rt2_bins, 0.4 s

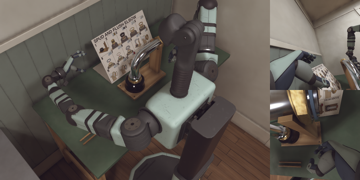R 349 -362 933, -32 82 -47, 54 -25 -80, 9, tips 15 24 91, 15 54 91, 6 37 62, -8 33 55. L 600 54 1067, -33 -86 -39, -42 50 -76, 76, tips 13 5 104, 18 -84 106, 3 -83 105, -10 -83 102. Base. Camera -239 533 2013, 43 -44 -79, -72 -70 0

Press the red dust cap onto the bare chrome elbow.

0 84 178 103 116 73 209 226 128 128 128 128 128 128 128 128 128 128 128 128 128 128 128 128 128 128 14 128 128 128 128 128 128 128 128 128 128 128 128 128 128 128
